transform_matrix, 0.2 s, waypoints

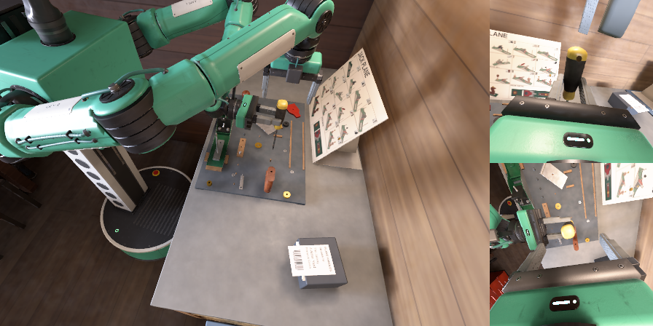R 660 93 331, -2 9 -100, 99 15 -1, 110. L 647 106 235, 100 7 0, 7 -100 0, 32. Base. Camera 694 -435 716, -15 57 -81, 95 31 4
right matrix: -0.149 0.989 -0.021 0.660 0.984 0.151 0.092 0.093 0.094 -0.007 -0.996 0.331; gripper: 0.110
left matrix: 0.001 0.074 0.997 0.647 0.003 -0.997 0.074 0.106 1.000 0.003 -0.001 0.235; gripper: 0.032
base: 0.000 0.000 0.000

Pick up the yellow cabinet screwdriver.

right matrix: -0.107 0.994 -0.008 0.658 0.994 0.107 0.037 0.101 0.038 -0.004 -0.999 0.331
left matrix: 0.000 0.074 0.997 0.647 0.001 -0.997 0.074 0.106 1.000 0.001 0.000 0.236; gripper: 0.001
